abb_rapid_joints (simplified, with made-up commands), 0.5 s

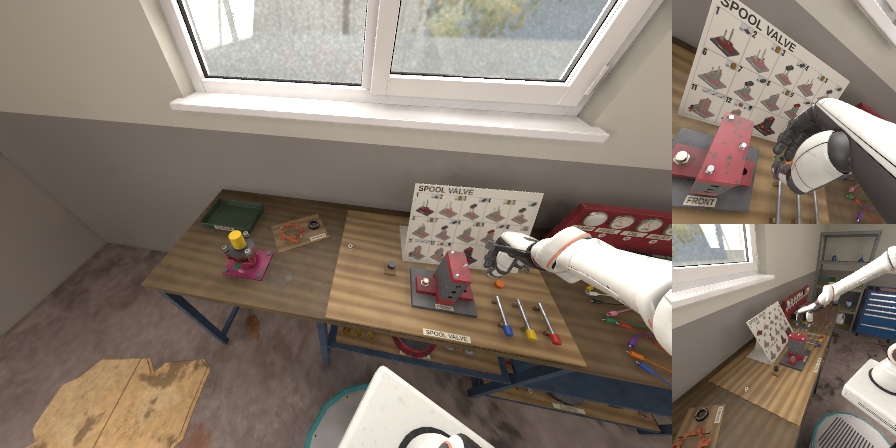R joints 2 0 126 13 21 -31, 584 24 212, 0 -1 -100, 99 14 0, 10, tips 22 54 175, 34 85 177, 9 85 177, -15 61 79, -31 59 72. Torso joints 591. Base. Camera 6 203 807, 56 40 -73, 58 -82 0
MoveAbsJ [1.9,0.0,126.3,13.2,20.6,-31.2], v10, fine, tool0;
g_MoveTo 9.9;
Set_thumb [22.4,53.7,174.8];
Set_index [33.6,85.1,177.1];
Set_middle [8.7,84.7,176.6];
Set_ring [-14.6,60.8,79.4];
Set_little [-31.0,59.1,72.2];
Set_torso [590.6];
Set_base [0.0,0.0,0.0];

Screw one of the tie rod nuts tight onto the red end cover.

MoveAbsJ [-8.0,-5.9,128.6,-27.6,26.0,22.4], v400, fine, tool0;
g_MoveTo 0.0;
Set_thumb [21.4,57.7,173.8];
Set_index [32.8,83.9,176.9];
Set_middle [8.8,81.8,175.7];
Set_ring [-15.0,61.4,79.0];
Set_little [-30.3,59.0,72.2];
Set_base [0.0,0.1,0.0];
